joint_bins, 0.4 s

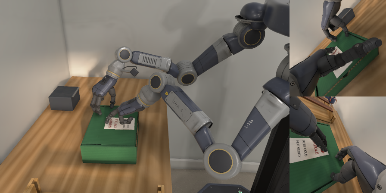R joints 1 55 -18 53 36 -74 -34, 657 -52 94, 2 1 -100, 68 74 2, 50, tips 15 14 124, 24 80 125, 6 79 125, -10 40 66, -21 39 60. L joints 20 44 -62 91 17 -80 37, 546 39 80, 3 0 -100, -98 19 -3, 96, tips 123 -11 37, 30 -133 108, 5 -136 117, -9 -33 67, -19 -34 62. Torso joints 545. Base. Camera 458 761 608, 4 -87 -48, -100 -5 2

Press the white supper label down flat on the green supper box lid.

132 114 126 155 124 118 136 141 128 128 128 128 128 128 128 128 128 128 128 128 128 128 128 133 119 124 145 121 119 131 255 128 128 128 128 128 128 125 127 127 128 128 128 128 128 128 128 128 128 128
